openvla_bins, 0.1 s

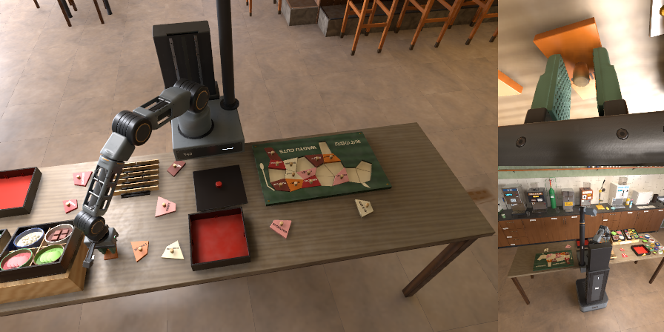R -520 304 1220, 0 63 77, -100 6 -4, 24. Base. Camera 1148, 0 -64 -77

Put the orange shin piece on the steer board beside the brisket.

128 129 129 129 128 128 0 128 128 128
